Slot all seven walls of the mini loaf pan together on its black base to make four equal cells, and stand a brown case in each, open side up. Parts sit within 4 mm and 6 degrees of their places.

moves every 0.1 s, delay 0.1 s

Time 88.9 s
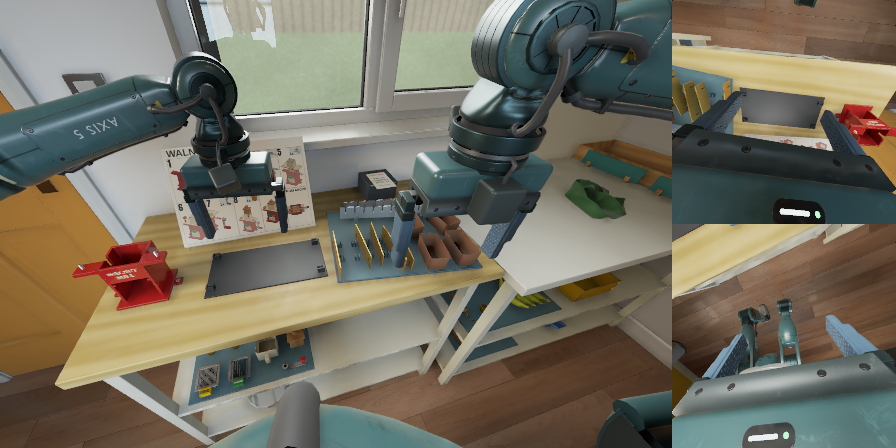C539 R534557302501600500599499512110e607513291 L464567327500600500401500488110e400530290 E493539

hold
B500499500
B502497499
B503494499
B505490498
B507486498
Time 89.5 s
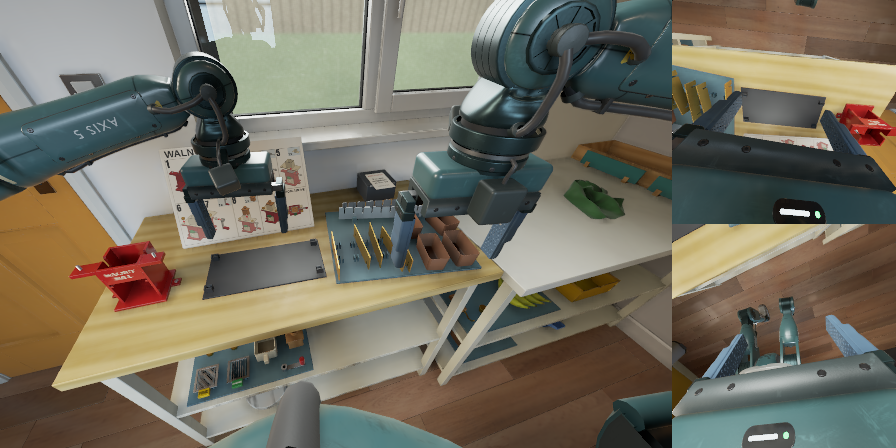C539 R535557302501600500599499512110e607513291 L464567327500600500401500488110e400530290 E493539

B509483497
B510481497
B511478496
B512475496
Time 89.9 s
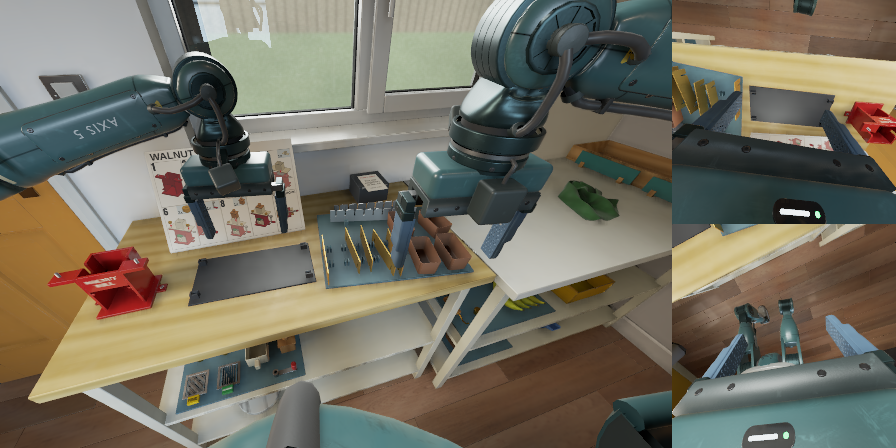C539 R534557302501600500599499512110e607513291 L464567327500600500401500488110e400530290 E493539

B513472495
B515470495
B516469494
B517467494
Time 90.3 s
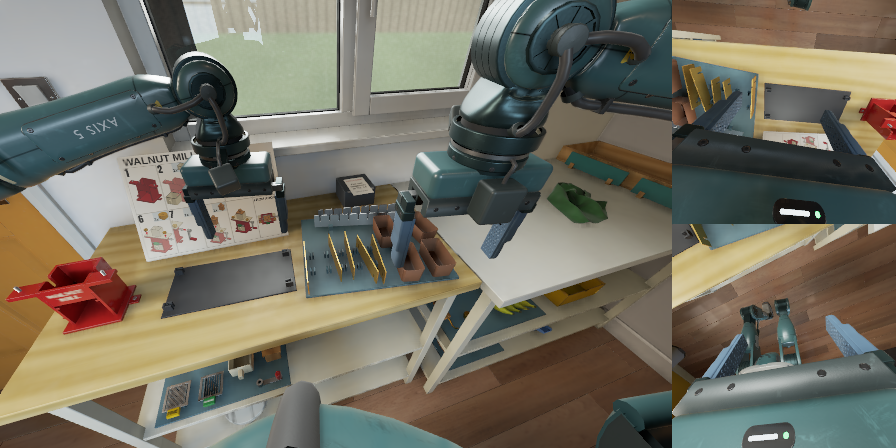C539 R534557302501600500599499512110e609513292 L464567327500600500401500488110e402530291 E493539

B517465494
B518463494
B519462493
B519461493
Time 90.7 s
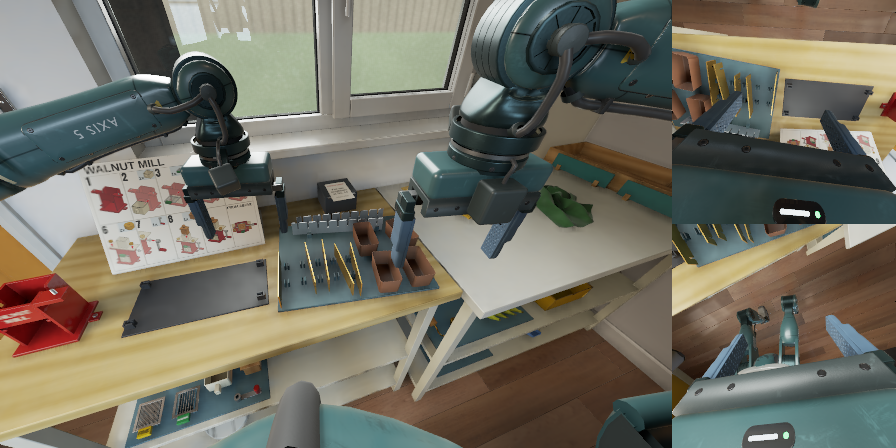C539 R534557302501600500599499512110e607513291 L464567327500600500401500488110e400530290 E493539

B519461493
B520460493
B520460493
B520461494
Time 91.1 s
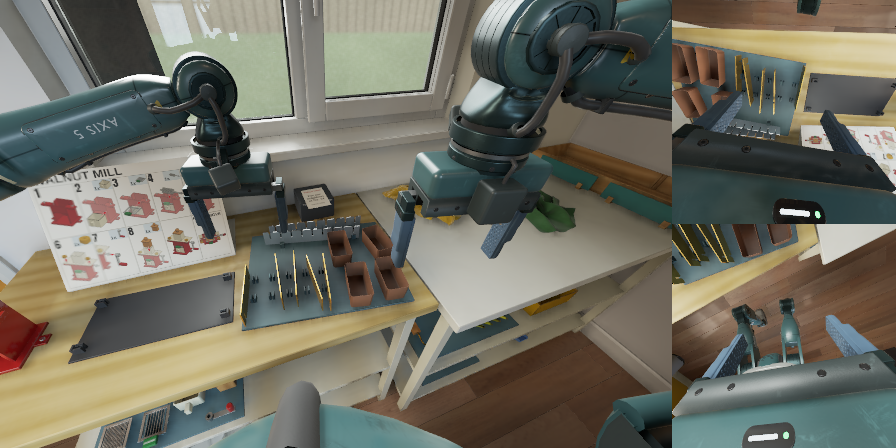C539 R534557302501600500599499512110e607513291 L464567327500600500401500488110e400530290 E493539

B519462494
B519462493
B518463493
B517464494
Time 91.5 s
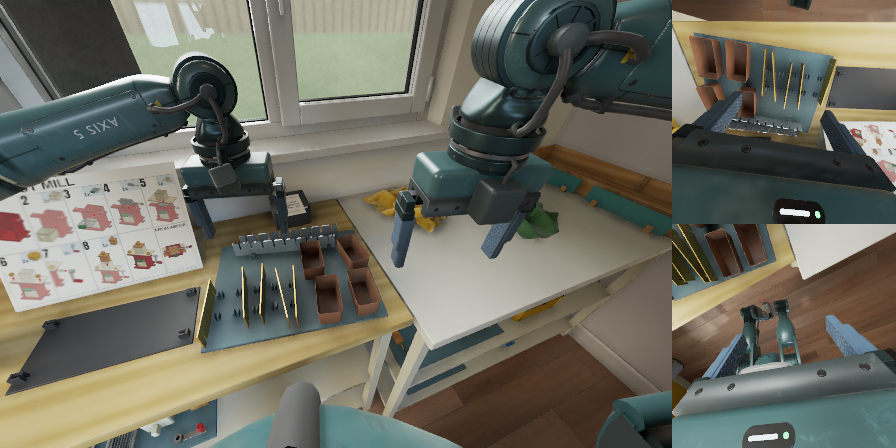C539 R535557302501600500599499512110e607513291 L464567327500600500401500488110e400530290 E493539

B517466494
B516468495
B515470495
B514473495
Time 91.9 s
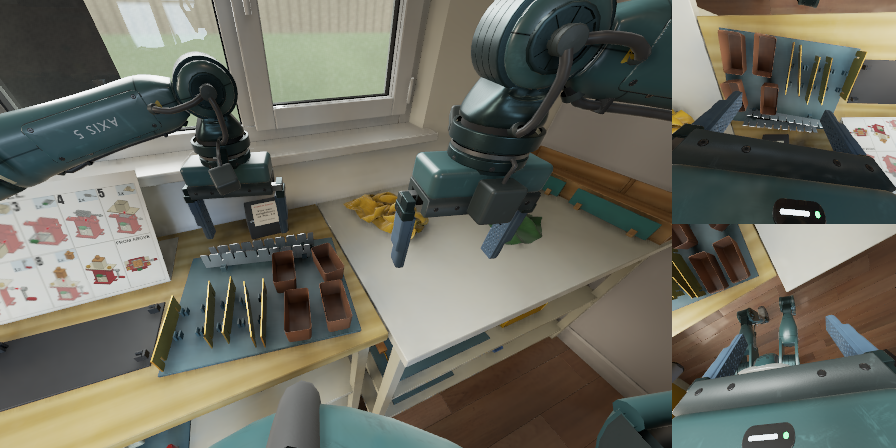C539 R534557302501600500599499512110e607513291 L464567327500600500401500488110e400530290 E493539

B512475495
B511478496
B510480497
B509483497
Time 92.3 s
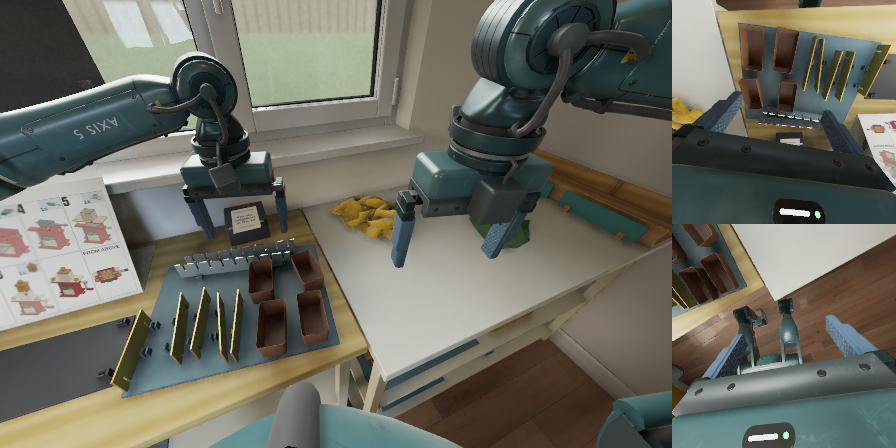C539 R534557302501600500599499512110e607513291 L464567327500600500401500488110e400530290 E493539

B507487498
B505490498
B503493499
hold
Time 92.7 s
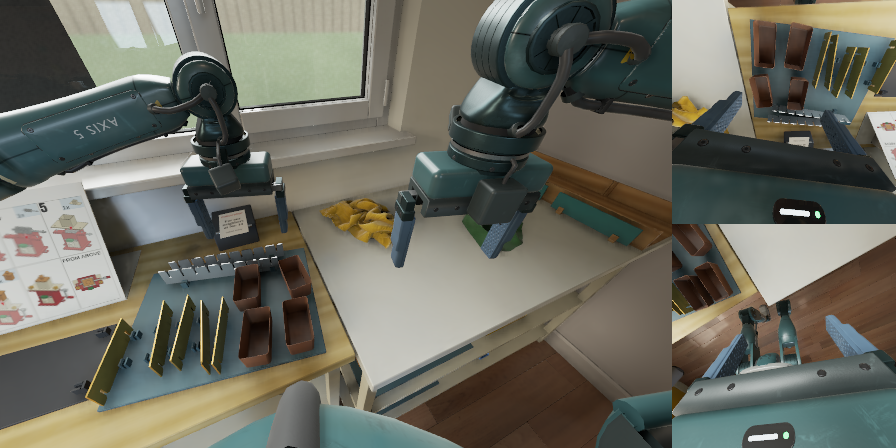C539 R534557302501600500599499512110e608513291 L464567327500600500401500488110e400530290 E493539

hold
hold
hold
hold
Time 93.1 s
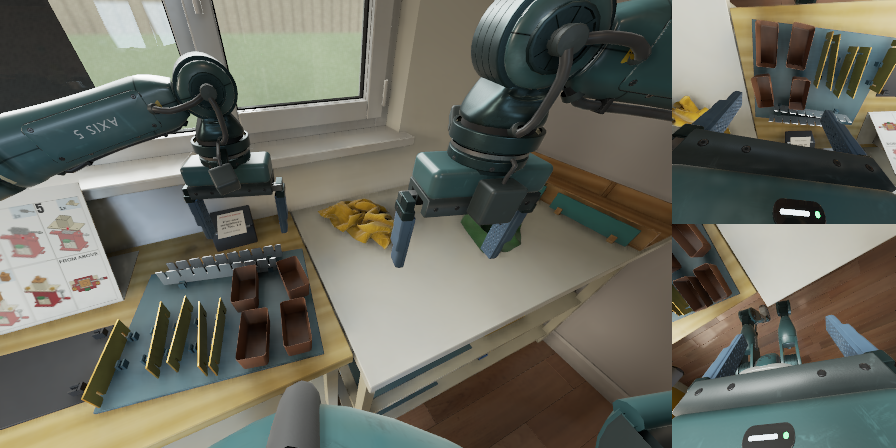C539 R535557302501600500599499512110e607513291 L464567327500600500401500488110e400530290 E493539

E502500
E519500
E548500
E582500
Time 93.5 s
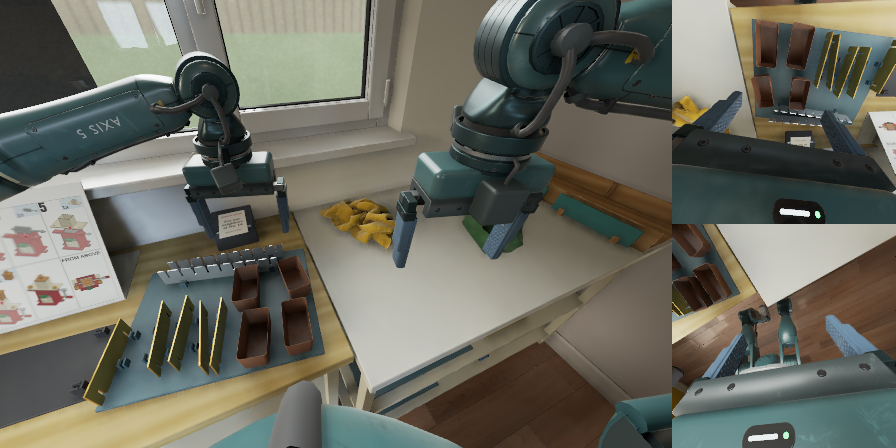C539 R536557301501600500599499510110e608513289 L466567328500600500401500489110e401530291 E494539

E606500
E614500
E602500
E573500
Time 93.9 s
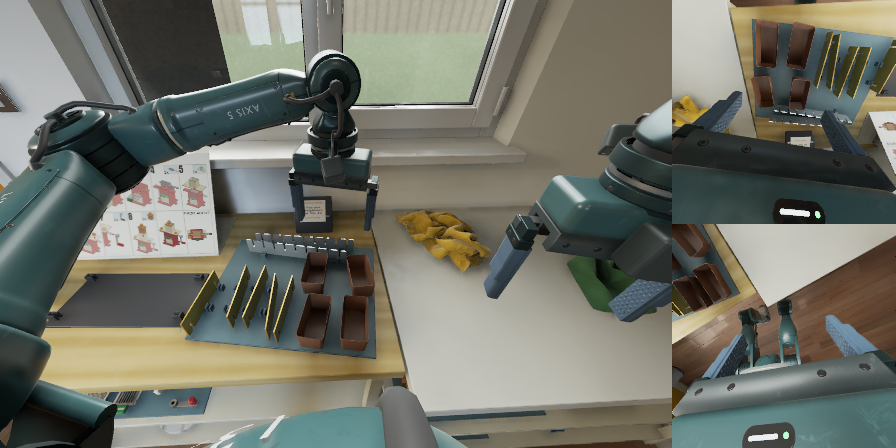C539 R561557282501600500596499471110e624513243 L507567333500600500404500528110e433530324 E516539

hold
hold
hold
hold
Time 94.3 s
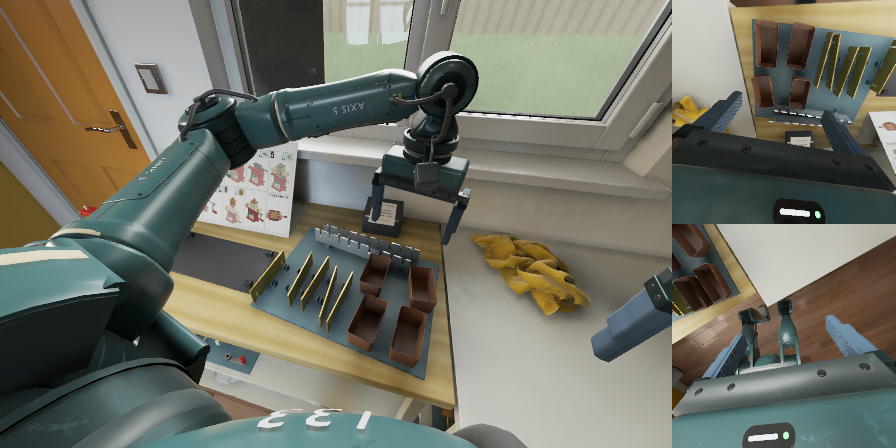C539 R573557265501600500586499449110e624513212 L532567328500600500414500551110e459530338 E531539

hold
hold
R501500499 L500500501500499500460
R506500494 L499503503500497500460
R512500487 L498506506500493500460
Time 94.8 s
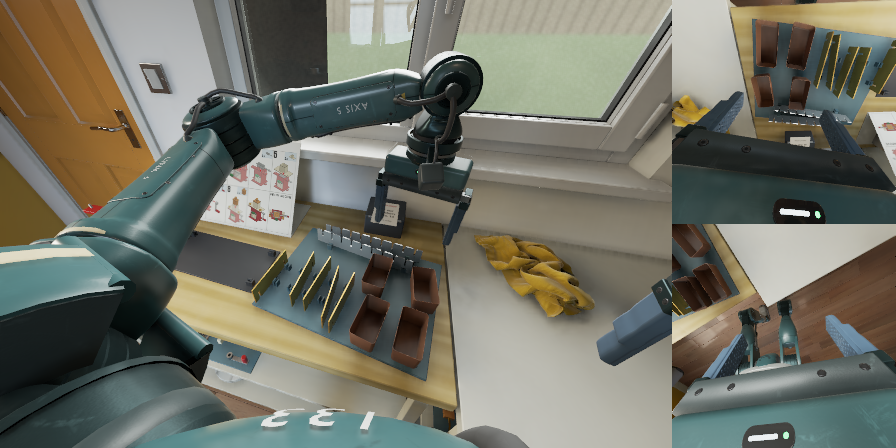C539 R573557264501600500586499448110e624513211 L533567328500600500414500551102e460530338 E531539

R519500479 L497510510500488500460
R524500473 L497514514500484500460
R526500471 L497516515500482500460
R527500470500500500500 L496516516500482500460
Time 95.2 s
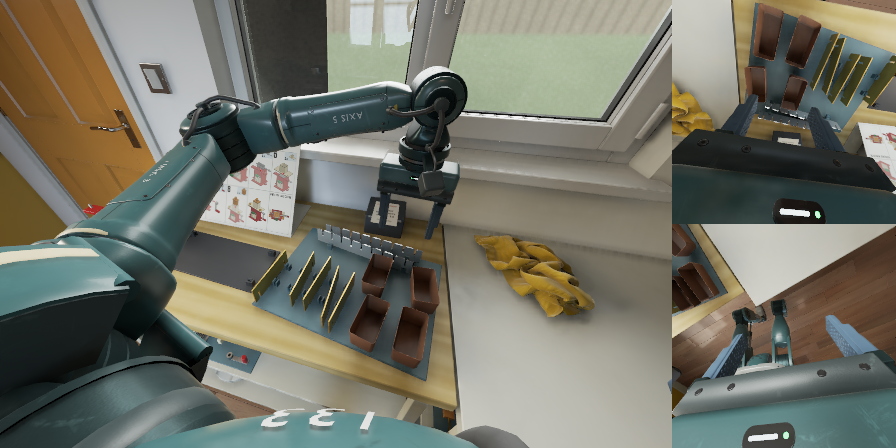C539 R582557254500600500586500448110e626518199 L532572333500600500406500533066e458532338 E531539

R527500470 L496516517500481500460
R525500472 L496516516500481500461
R520500478 L496515516501481500500
R514500484 L496516517501482500500
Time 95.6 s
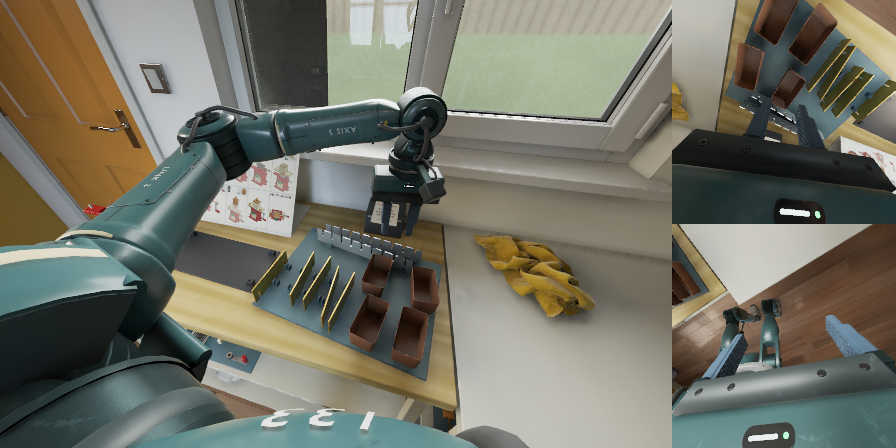C539 R593557242500600500586500448110e625528181 L530579340500600500400500505030e455535339 E531539

R507500492 L496516517500482500500
L496516517500481500500
L496516516500481500500
L496516516500481500500
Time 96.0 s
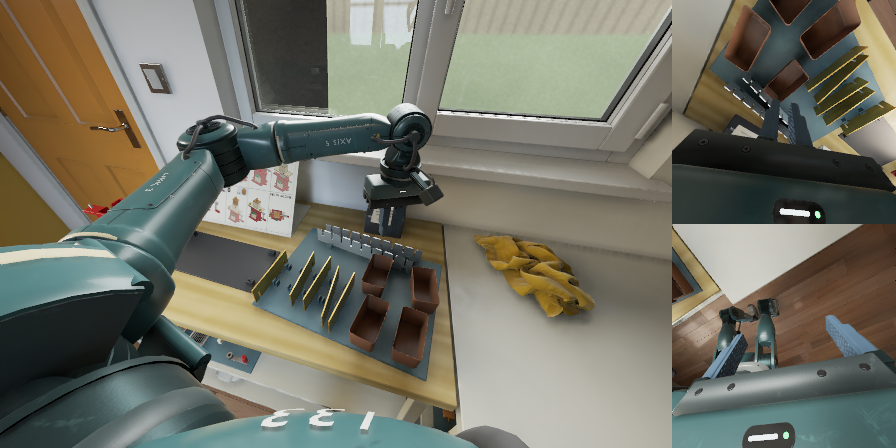C539 R595557239500600500586500448110e624531176 L529586347500600500403500477014e454538339 E531539

L496515516500481500500
L496516516500482500500
L496516517501482500500
L496516517501481500500
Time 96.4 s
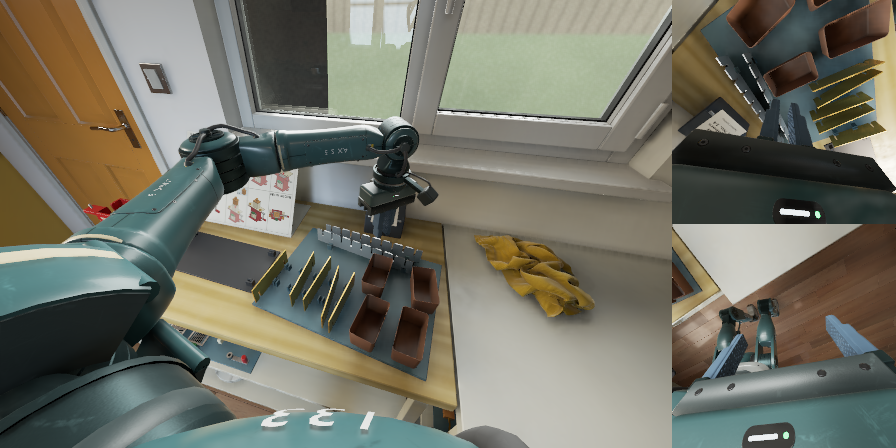C539 R595557239500600500585500448110e624530176 L527592354500600499413499451014e453541339 E531539

L496515516500481500500
L496515516500482500500
R501500500 L496516516500482500500
L497517516500481500500
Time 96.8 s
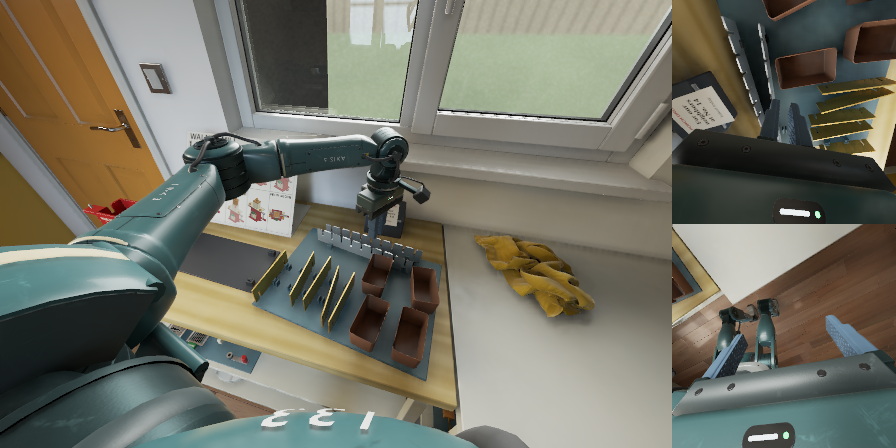C539 R595557239500600500586500448110e624530176 L525599361499600499430499429014e453544339 E531539

L497518516500482500500
L497520514501484500500
L497521510501489500500
L498519505500494500500
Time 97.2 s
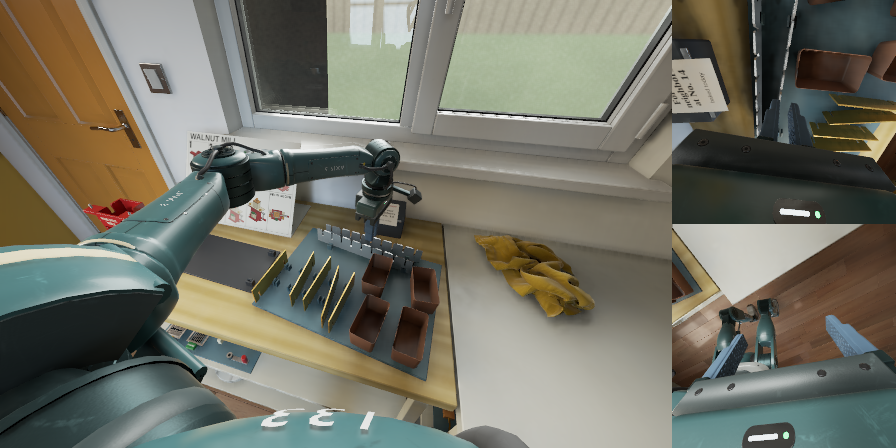C539 R596557239500600500586500448110e624530176 L524607368499600499450499413014e455548338 E531539

L500512502
L500504501
hold
hold
L502506500
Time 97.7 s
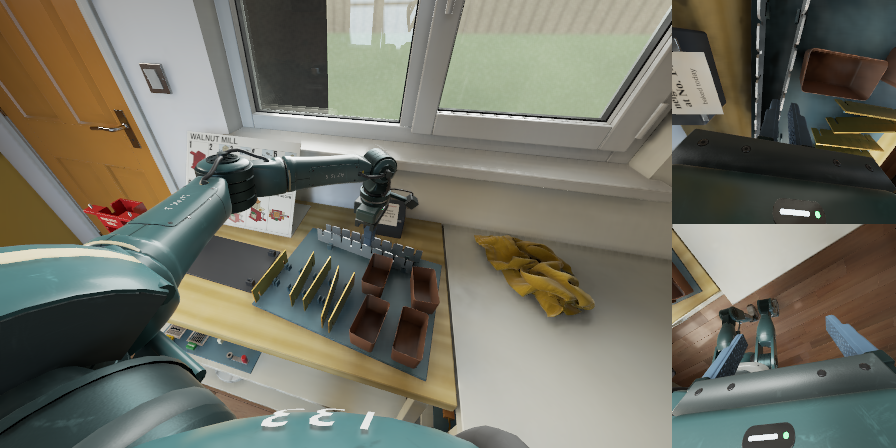C539 R596557239500600500585500448110e624530176 L524612369499600499453499412014e455550338 E531539

L503513500500500499500
L502517500
L501516500
L500515500
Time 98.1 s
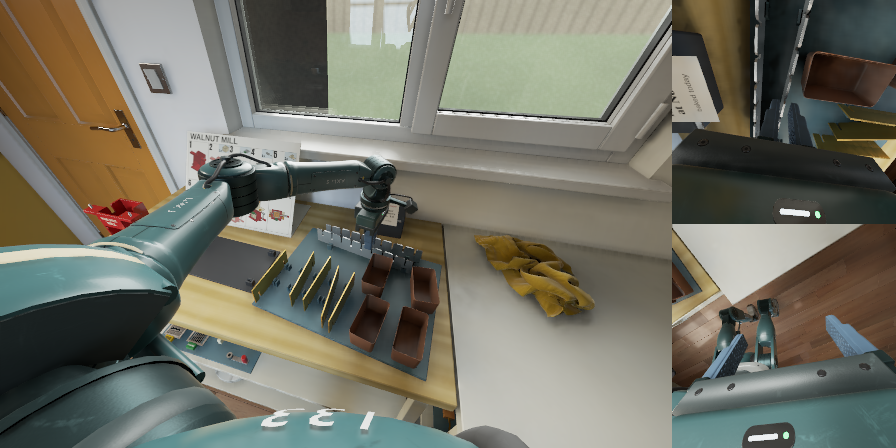C539 R596557239500600500585500448110e624530176 L525617369500600499453499412014e456553338 E531539

L500513500
L500508500
hold
hold
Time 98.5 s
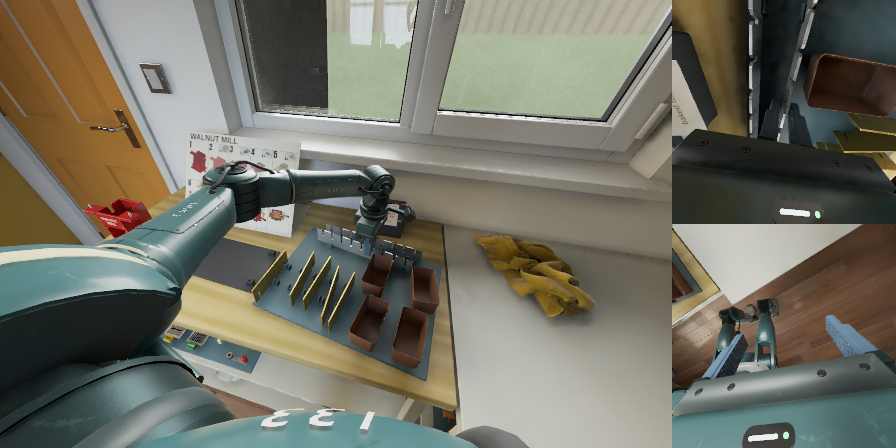C539 R596557239500600500585500448110e624530176 L525622369500600499453499412014e457555337 E531539

L500500500501500500487
hold
hold
hold
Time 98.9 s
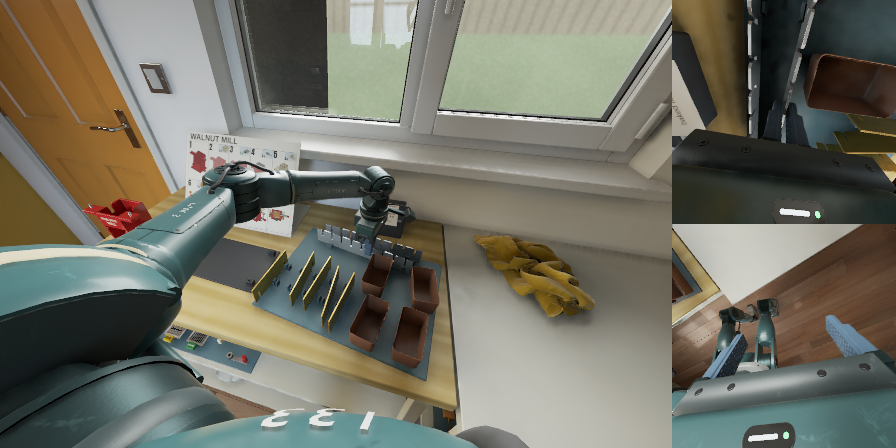C539 R596557239500600500585500448110e624530176 L525622369500600500453500412003e456555337 E531539

hold
hold
L500492500
L500483500
L501474500
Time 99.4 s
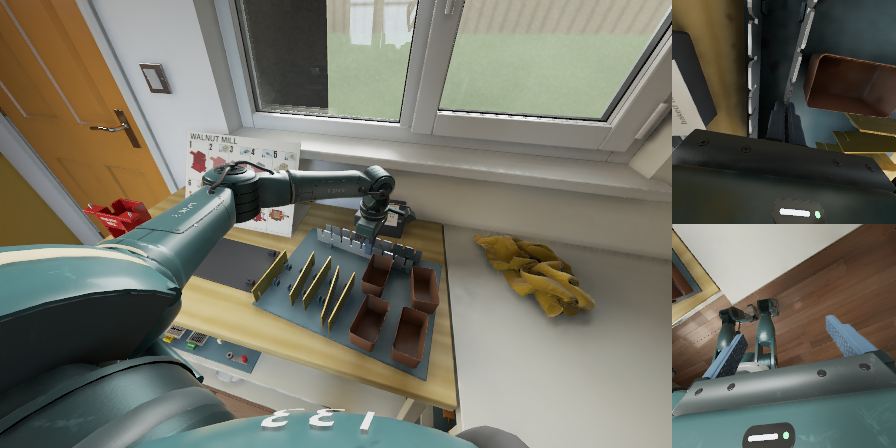C539 R596557239500600500585500448110e624530176 L525621369500600500453500412002e456555337 E531539

L501468500
L497460500
L492456501e490478502
L477465503499499500500e479482501
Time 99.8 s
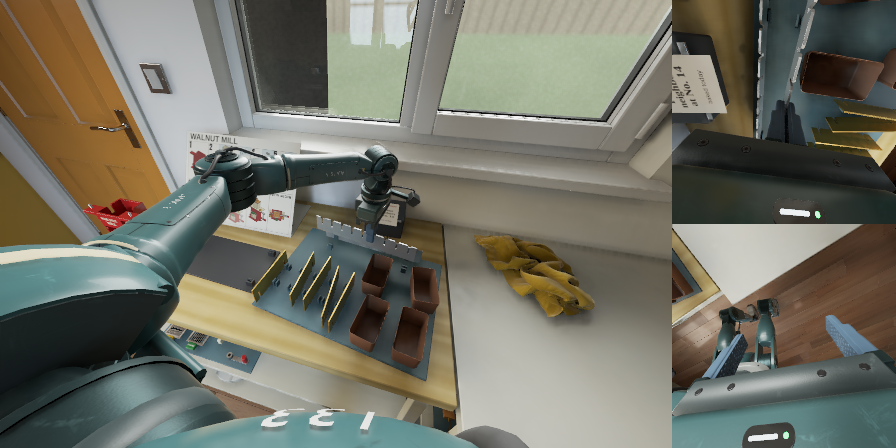C539 R596557239500600500585500448110e624530176 L524607369500600500453500412002e454549338 E531539

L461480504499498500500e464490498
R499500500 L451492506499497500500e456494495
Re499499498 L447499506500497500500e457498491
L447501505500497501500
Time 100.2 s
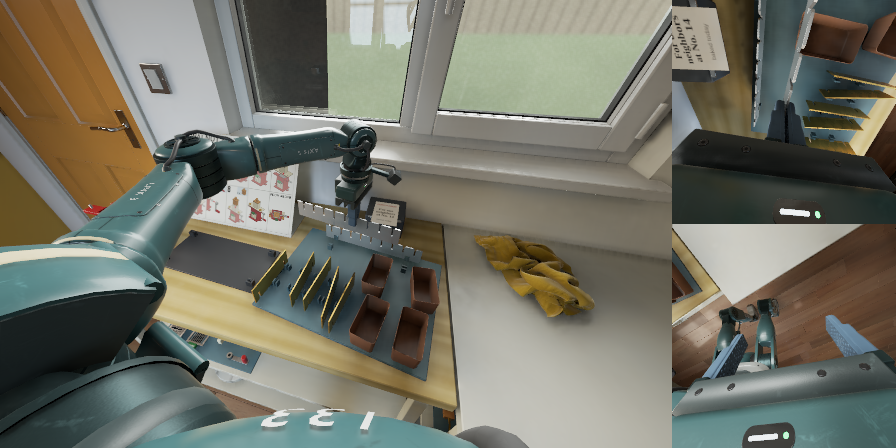C539 R596556239500600500585500448110e624530176 L507597371501600500456500410002e436543337 E531539

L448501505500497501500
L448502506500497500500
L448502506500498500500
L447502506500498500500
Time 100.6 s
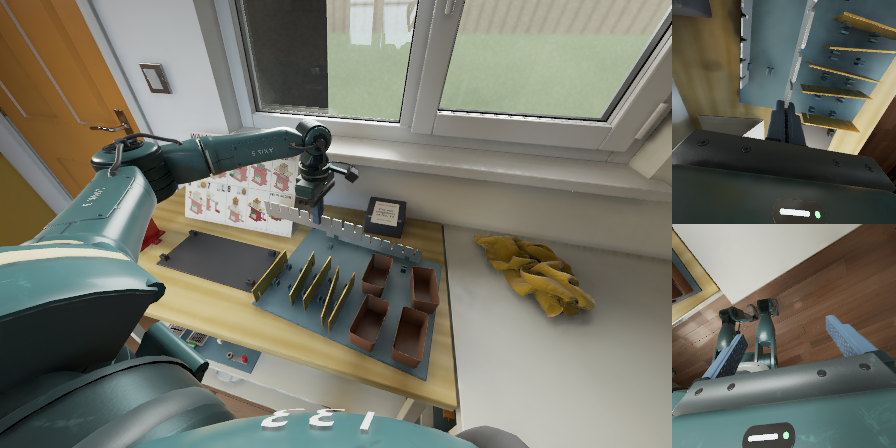C539 R596557239500600500586500448110e624530176 L487598374501600500459500409002e423543332 E531539

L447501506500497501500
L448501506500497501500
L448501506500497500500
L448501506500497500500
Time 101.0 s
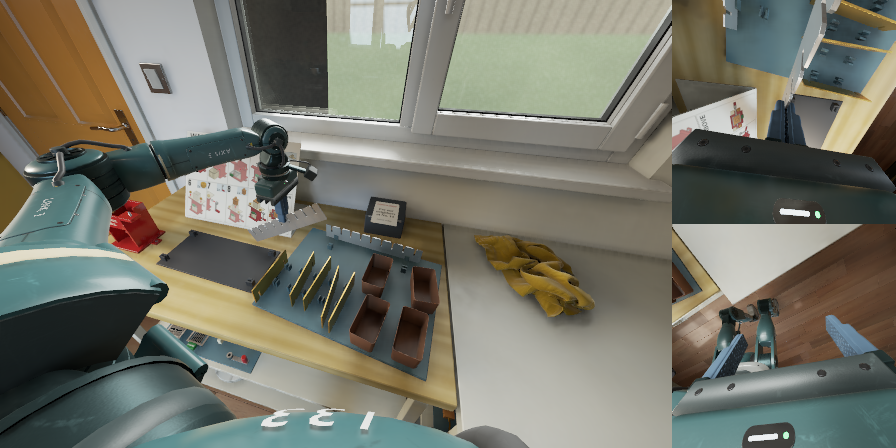C539 R596557239500600500586500448110e624530176 L464598376500600500463500407002e408543324 E531539

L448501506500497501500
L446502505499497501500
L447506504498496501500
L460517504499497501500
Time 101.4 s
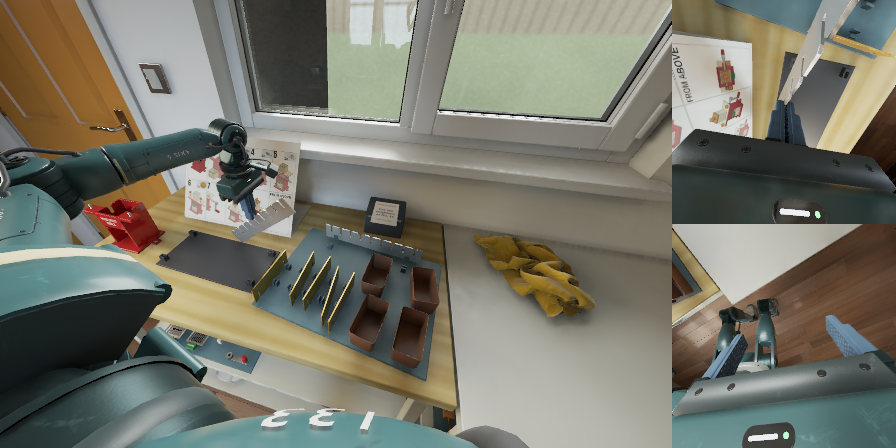C539 R596557239500600500586500448110e624530176 L438599380501600500467501406000e397542314 E531539

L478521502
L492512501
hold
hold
